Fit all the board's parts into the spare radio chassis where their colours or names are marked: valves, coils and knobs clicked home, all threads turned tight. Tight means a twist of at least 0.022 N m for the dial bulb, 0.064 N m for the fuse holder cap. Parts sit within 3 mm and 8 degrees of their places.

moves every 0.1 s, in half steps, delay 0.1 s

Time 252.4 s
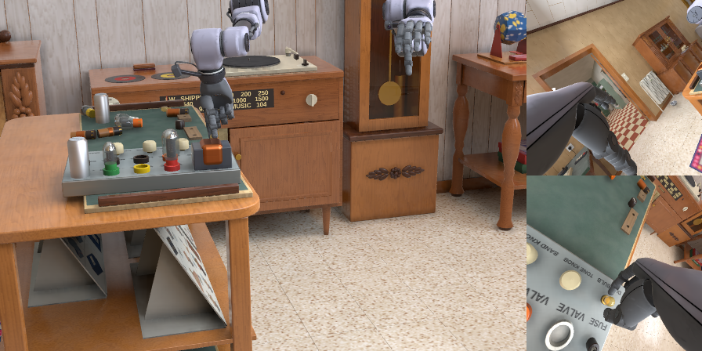C518 R469626713512591459498541591012t514527624i522566625m505544568r489541560l473538555e491558783 L584584716486580442528559576096t515512623i526395624m505394625r484394622l460398603e610590835

R497500499500470500500m500500505r500500504l500500503
R497500499500444500500t501499500
R495500499500416500500m500500502
R493500497500400500500r500500501l500500501
R493500497500394500500
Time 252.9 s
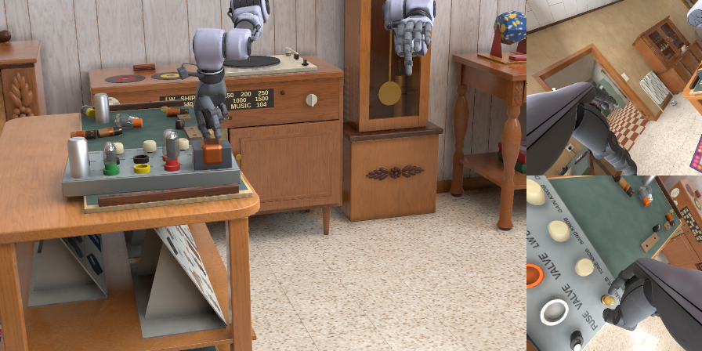C518 R468626713531590471453541578014t515526624i522567625m505544574r489540565l473538559e492558783 L584584716486580442528559576096t515512623i526395624m505394625r484394622l460398603e610590835

R495500496501396502500
R496500493501398502500
R499500491500398500500
R500500493498396501500
R501500495500394500500
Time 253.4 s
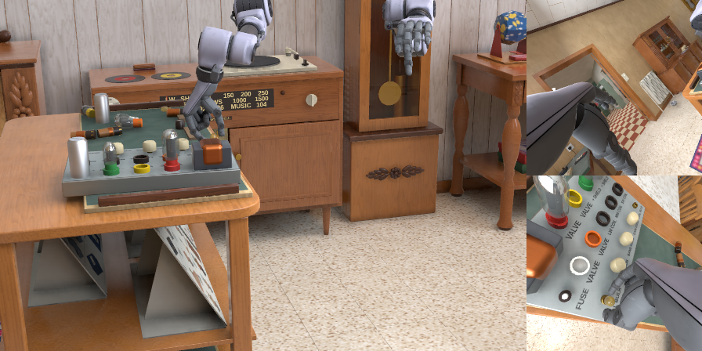C518 R468626713541591510409541504014t515526624i522567625m505544574r489540566l473537560e494560784 L584584716486580442528559576096t515512623i526395624m505394625r484394622l460398603e610590835

R500500493500394500500
R500500493500396500500
R504500495500396500500
R507502496500394500500
R507500496499396498500
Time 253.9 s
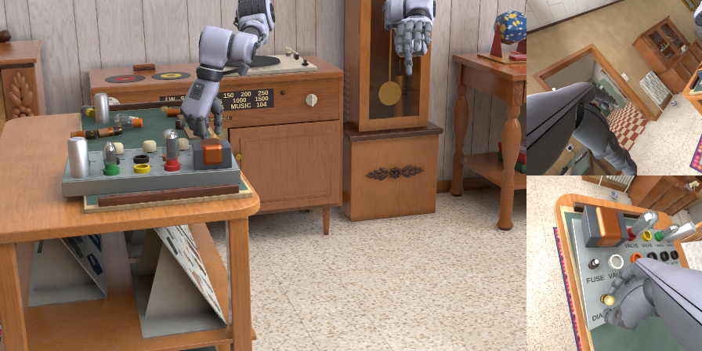C518 R467626712513591540447541425014t515526624i522567625m505544574r489540566l473537560e495565788 L584584716486580442528559576096t515512623i526395624m505394625r484394622l460398603e610590835

R505500497499394498500
R506500499500394500500
R507500500500394500500
R508500502500394500500
R507500503500396500500
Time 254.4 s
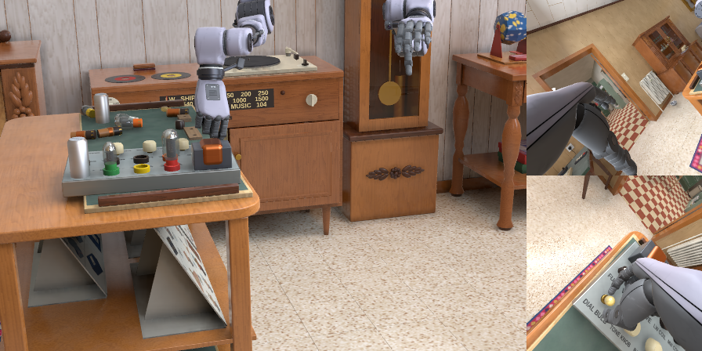C518 R468626711477591535526541412014t515526624i522567625m505544574r489540566l473537560e495566790 L584584716486580442528559576096t515512623i526395624m505394625r484394622l460398603e610590835

R505500504500396500500
R503500505500396500500
R504500507502394499500
R501500506502408499500t500502500i500497500
R500498504500430500500t500504500i500496500
